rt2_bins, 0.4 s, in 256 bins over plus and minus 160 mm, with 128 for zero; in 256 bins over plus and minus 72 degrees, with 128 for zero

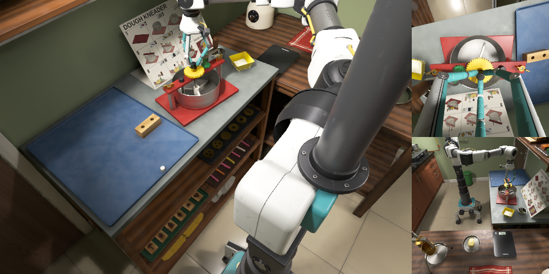R 600 -408 1016, 3 3 -100, 67 74 5, 14, tips 0 -13 198, 11 7 199, -12 7 199. Base. Camera -32 250 1677, 42 -47 -78, -78 -63 -5

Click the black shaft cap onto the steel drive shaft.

0 129 129 125 129 128 128 255 128 128 128 128 128 128 128 128 128 128 128 128
